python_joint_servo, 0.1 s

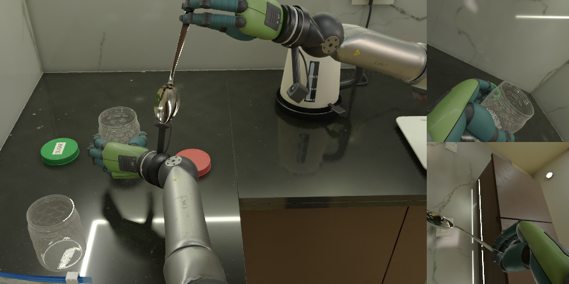R joints 43 53 -39 124 -113 1 127, 539 -87 425, 91 42 0, -34 72 61, 0, tips 16 45 123, 22 57 125, 4 59 124, -13 60 121, -27 57 109. L joints 49 -6 -59 49 -40 -40 163, 764 -111 92, 70 -66 -28, -69 -72 -2, 81, tips 16 0 125, 21 -96 125, 4 -96 125, -13 -94 122, -28 -93 108. Camera 119 432 689, 47 -65 -60, -81 -59 0
right.servo_j([0.756, 0.918, -0.678, 2.169, -1.966, 0.023, 2.218])
right.gripper.move(0.000)
right.move_thumb(0.016, 0.045, 0.123)
right.move_index(0.022, 0.057, 0.125)
right.move_middle(0.004, 0.059, 0.124)
right.move_ring(-0.013, 0.060, 0.121)
right.move_little(-0.027, 0.057, 0.109)
left.servo_j([0.847, -0.105, -1.033, 0.853, -0.698, -0.700, 2.853])
left.gripper.move(0.081)
left.move_thumb(0.016, 0.000, 0.125)
left.move_index(0.021, -0.096, 0.125)
left.move_middle(0.004, -0.096, 0.125)
left.move_ring(-0.013, -0.094, 0.122)
left.move_little(-0.028, -0.093, 0.108)

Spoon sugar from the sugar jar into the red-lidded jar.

right.servo_j([0.754, 0.917, -0.676, 2.170, -1.966, 0.023, 2.218])
right.move_thumb(0.017, 0.059, 0.117)
right.move_index(0.021, 0.044, 0.119)
right.move_middle(0.005, 0.057, 0.123)
right.move_ring(-0.012, 0.056, 0.119)
left.servo_j([0.822, -0.004, -1.092, 1.091, -0.590, -0.881, 2.732])
left.gripper.move(0.066)
left.move_thumb(0.016, -0.048, 0.118)
left.move_index(0.020, -0.069, 0.125)
left.move_middle(0.004, -0.083, 0.124)
left.move_ring(-0.013, -0.087, 0.122)
left.move_little(-0.027, -0.093, 0.108)
